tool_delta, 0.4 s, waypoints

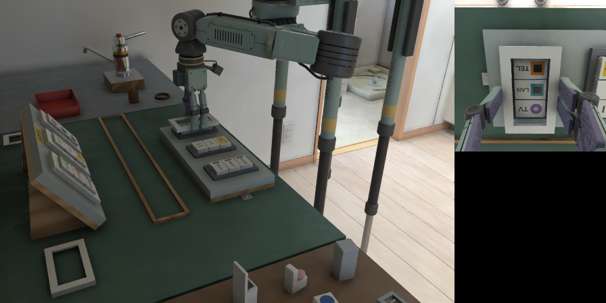R -91 469 1083, 0 100 0, 43 0 -90, 69. Base. Camera 540, 0 47 88, 100 0 0

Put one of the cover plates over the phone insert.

R500500509500500500488 B500500500
